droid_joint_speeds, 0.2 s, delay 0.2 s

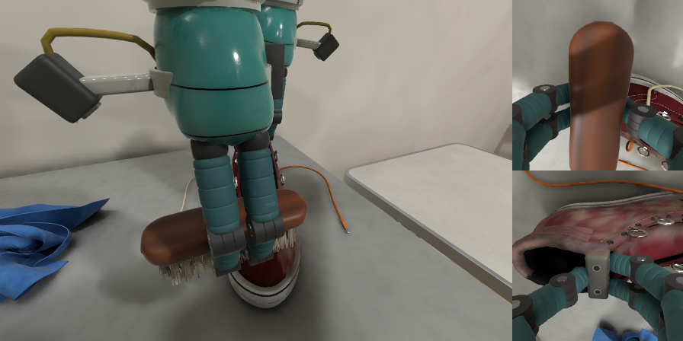R joints 82 46 -64 95 80 -84 -112, 508 -82 949, 15 12 -98, -99 6 -14, 12, tips 0 -14 145, 12 15 146, -12 14 145. L joints 102 32 -86 111 92 -76 -72, 336 -25 926, 0 -1 -100, 99 17 0, 27, tips 0 22 145, 12 -21 146, -12 -22 145. Torso joints 481. Base. Head -12 30. Camera 196 -19 1061, 85 -18 -50, -21 -98 0

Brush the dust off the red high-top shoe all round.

[0.00, 0.00, 0.00, 0.00, 0.00, 0.00, 0.00, 1.00, 0.000, 0.000, 0.000, 0.000, 0.000, 0.000, 0.000, 0.000, 0.000, 0.09, -0.74, 0.02, -0.74, 0.02, -0.04, 0.03, 0.91, 0.000, 0.000, 0.000, 0.000, 0.000, 0.000, 0.000, 0.000, 0.000, -0.001, 0.000, 0.000, 0.00, 0.00, 0.00]
